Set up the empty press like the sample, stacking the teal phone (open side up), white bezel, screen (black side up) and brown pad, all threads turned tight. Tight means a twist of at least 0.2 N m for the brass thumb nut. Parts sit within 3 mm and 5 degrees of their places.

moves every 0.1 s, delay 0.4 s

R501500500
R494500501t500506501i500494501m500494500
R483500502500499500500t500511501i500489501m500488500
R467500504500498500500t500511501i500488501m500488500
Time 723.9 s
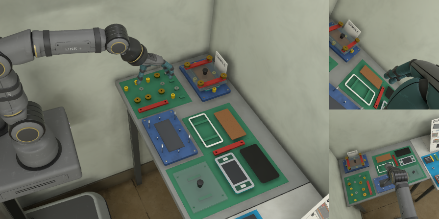C548 R493702466500600500594500535080t513490603i518589604m503590605e393655435

R453500505500497500500t500512500i500489500m500488500
R443500507500497500500t500505500i500498500m500499500
R440500507500497501500t501520499i500488500m500494500
R447500506500497501500t500503500i500497500
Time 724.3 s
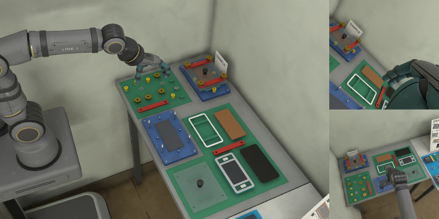C548 R489702466500600500593500536071t513497605i518580606m503582605e391655435

R459501504500497501500t500512499i500493499m500494499
R475501503t500495500i500502500m500498500
R489500501i500502500
Rt500494500
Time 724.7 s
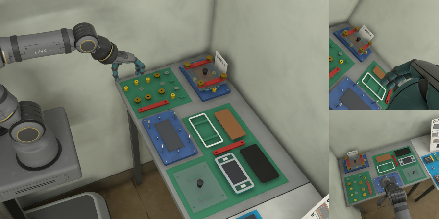C548 R469702469501600500592499539048t513511605i518570606m503574605e375659429

hold
hold
hold
hold
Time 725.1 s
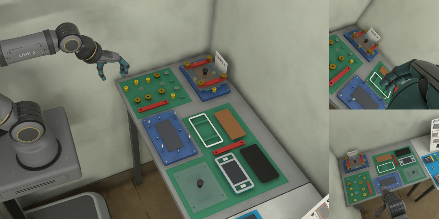C548 R460702470500600500591500541048t513510605i518570606m503571605e365663426

R502500500
hold
R502499500
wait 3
B501499500
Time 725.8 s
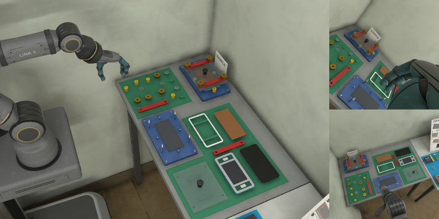C548 R460702470500600500591500541050t513508604i518571606m503571605e366663426

B508494500
B520484500
B532474501
B540468501
B543466501
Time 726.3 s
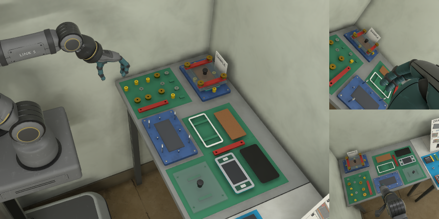C548 R460702470500600500591500541050t513508604i518571606m503571605e366663426

B541467500
R500500500 B534473500
B523482500
hold
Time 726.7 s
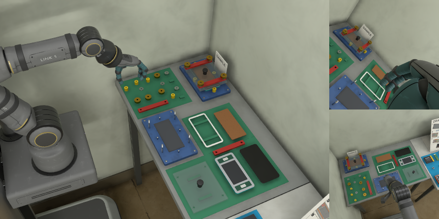C548 R477702464500600500591500541050t513508604i518571606m503571605e380663422

hold
hold
hold
hold
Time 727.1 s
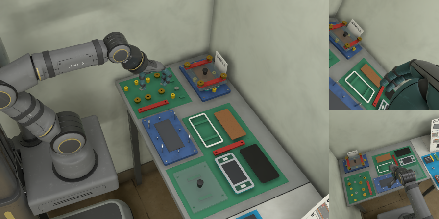C548 R493702459500600500591500541050t513508604i518571606m503571605e397663416

R502501500
R501506500e500506500
R501513500e500514500
R501519500e500520500
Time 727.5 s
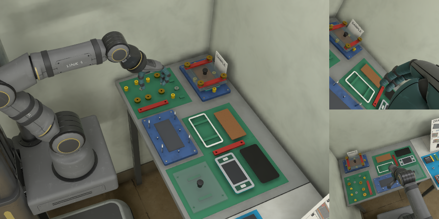C548 R492702460500600500591500541050t513508604i518571606m503571605e398663416

R501517500e500519500
R501511500
hold
hold
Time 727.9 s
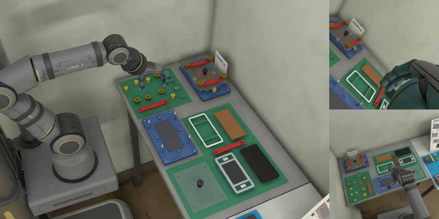C548 R492705460500600500591500541050t513508604i518571606m503571605e398665416

R501500499
hold
hold
R503502507t500503500i500498500m500498500
R506506516t500506500i500493500m500492500
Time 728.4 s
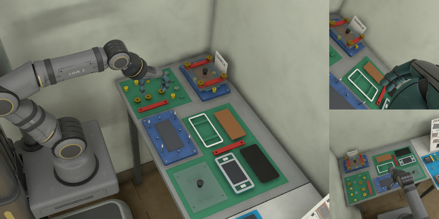C548 R492709460500600500591500541050t513508604i518571606m503571605e398670416

R510518528i500490500m500495500
R513531536500499500500t500505500i500495500m500495500
R514541542500497500500t500504500i500496500m500495500
R515544545500496500500t500504500
R515545546501496500500t500502500i500497500m500499500
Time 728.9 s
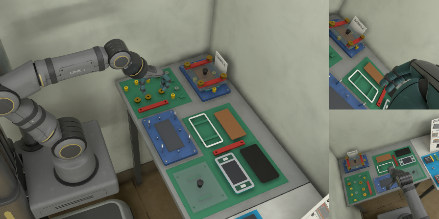C548 R493709462500600500591500541046t513510604i518569606m503569605e399669417

R515546546501495500500t501512498i500491498m500496499
R515546546501495500500t500501500i500498500m500499500
R515546546500495500500i500502500
R515545546501495500500t499496501
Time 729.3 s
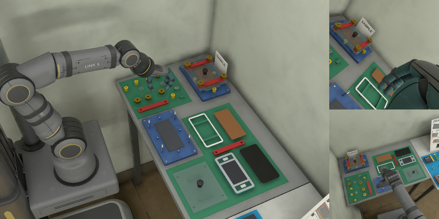C548 R497722476500600499590500544033t513516604i518562606m504562605e408664422

R514545547501495499500m500501500
R514544546501495499500
R513542543501495499500
R511534535501495500500
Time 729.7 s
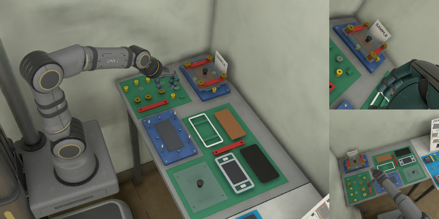C548 R502738492499600499587501548026t513520604i518558605m504560605e426662430

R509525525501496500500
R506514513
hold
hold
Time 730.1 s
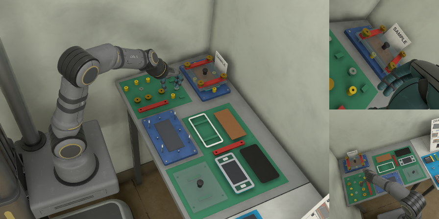C548 R507754509500600499584501554030t513518605i518561605m504561605e447666439

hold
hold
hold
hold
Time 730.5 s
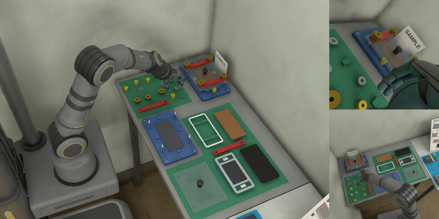C548 R509761516499600500582501557030t513518605i518561605m504561605e454670444

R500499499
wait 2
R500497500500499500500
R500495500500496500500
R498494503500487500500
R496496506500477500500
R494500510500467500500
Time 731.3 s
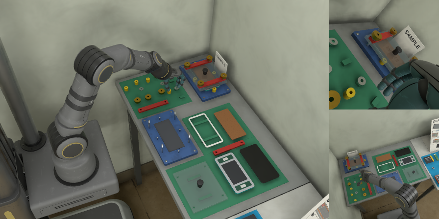C548 R509761516500600500582500557030t513518605i518561605m504561605e454669444

R494502511500461500500
R494503511500458500500
R495502510501458500500
R496501508501461500500
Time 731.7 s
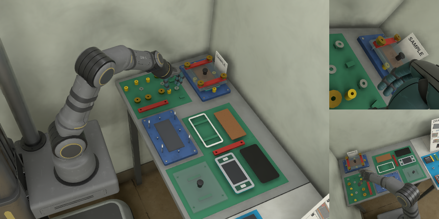C548 R508759517500600499574500567030t513518605i518561605m504561605e455670441

R498500505501467501500
R499500502501478500500
hold
hold
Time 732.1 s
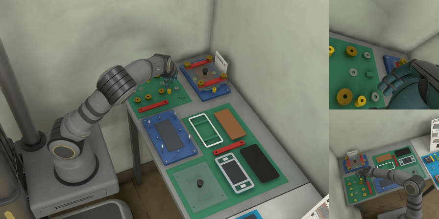C548 R505761521500600499533501594030t513518605i518561605m504561605e472679431

hold
hold
hold
R500501500
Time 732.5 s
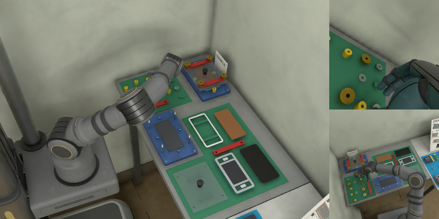C548 R505761522500600500503500600030t513518605i518561605m504561605e482690425

R499501500
hold
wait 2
R500506500
R500514500
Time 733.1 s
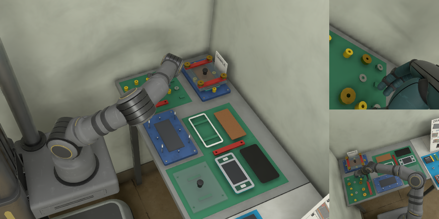C548 R505761522500600500503500600030t513518605i518561605m504561605e482690425

R500522500
R501526499
R501523499
R500517499
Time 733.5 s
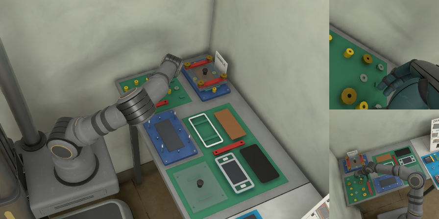C548 R504762522500600500503500600030t513518605i518561605m504561605e482690426

R500509500
hold
hold
hold
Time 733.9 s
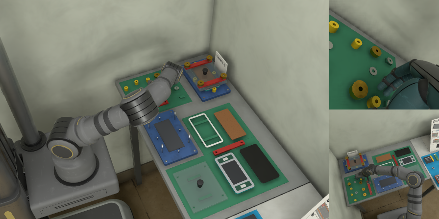C548 R504771522500600500503500600030t513518605i518561605m504561605e484693427

hold
hold
hold
R501499499
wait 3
R500499500t500504500i500497500m500497500
Rt500506500i500495500m500495500
Rt500506500i500495500m500495500
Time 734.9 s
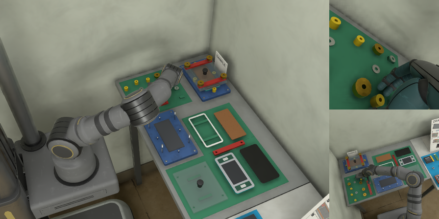C548 R505772522500600500503500600030t513518605i518561605m504561605e484694428

Rt500505500i500495500m500495500
Rt500504500i500495500m500495500
Rt500505500i500495500m500495500
Rt500505500i500495500m500495500
Rt500505500i500495500m500495500
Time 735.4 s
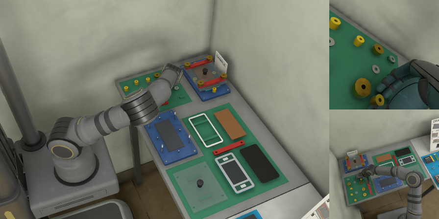C548 R505772522500600500503500600021t513523605i518557605m504557605e484694428

Rt500500499i500499500m500495500
Rt500504498i500497499m500499499
Rt500509497i500495498m500499498
Rt500511497
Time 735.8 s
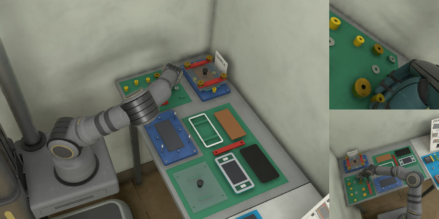C548 R505772522500600500503500600012t513527605i518552606m504551605e484694428

R500498499t500508498
R500491497500501501500m500497499
R499482492500503501500
R495479477500513500500
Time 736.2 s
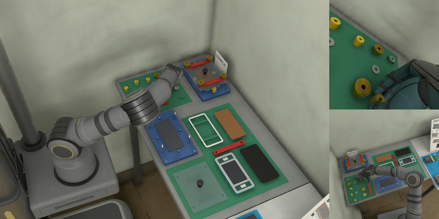C548 R505772522500600500503500600009t513528604i518550605m503550605e484694428

R490481460500524500500t501506498
R486488445499535500500t501507498i499495498
R485494439499541501500t501508498m501496499
R486498438500543501500i499494498
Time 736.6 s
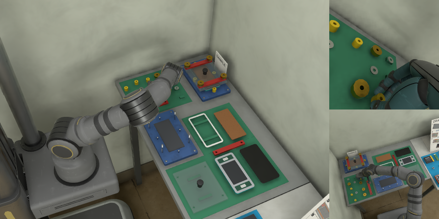C548 R504770521500600500504500600008t513529604i518550605m503551605e483692427

R487499442500542500500
R491500455499535500500t501509497
R494500471499527500500
R497498483500520500500e471497511
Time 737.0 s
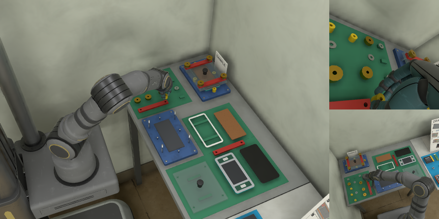C548 R500764505500600500540500592008t513529604i518550605m503550605e463672423

R498498488500515500500e483498505
R499498492500510500500
hold
R501500500
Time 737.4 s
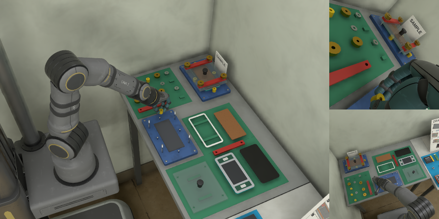C548 R496764488500600500576500565008t513529604i518549605m504550605e437663431

hold
hold
hold
hold
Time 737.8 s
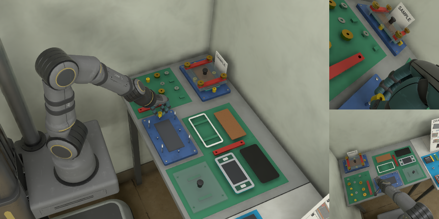C548 R496764484500600500584500554008t513529604i518550605m504550605e432662432

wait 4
R500501500
R500503500
R500505499
R500506499
R501506499
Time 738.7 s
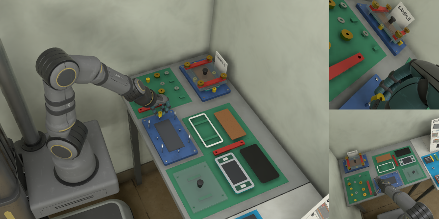C548 R496764485500600500584500554008t513529604i518550605m504550605e433662432

R501506500t500508498m500496498
R501506500
R500506500
R500506499
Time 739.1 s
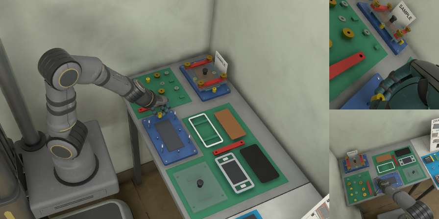C548 R496765485500600500584500554008t513529604i518550605m504550605e434662432

R501506500
R501506500e507502501
R501505500
hold
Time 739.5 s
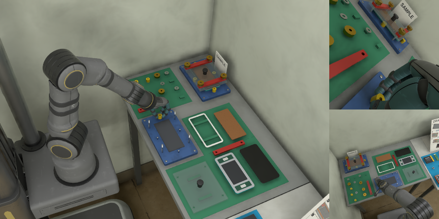C548 R496768485500600500584500554008t513529605i518549605m504550605e438662432

hold
hold
Rt500506498i500497499m500498499
R501500499t500501500i500499500m500499500
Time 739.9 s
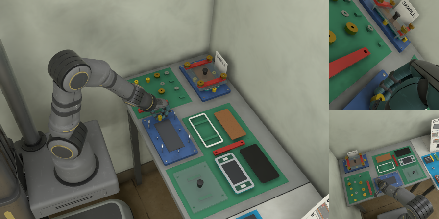C548 R496770485500600500584500554008t513529605i518549605m504549605e440663432

R501499499t500499500i500501500m500501500
R500497499t500498500i500502500m500502500
R499493500t500498500i500502500m500503500
R498487502t500497500i500503500m500503500
R497483504t500493500i500508500m500507500
R491482512500499500500t500492500i500509500m500508500
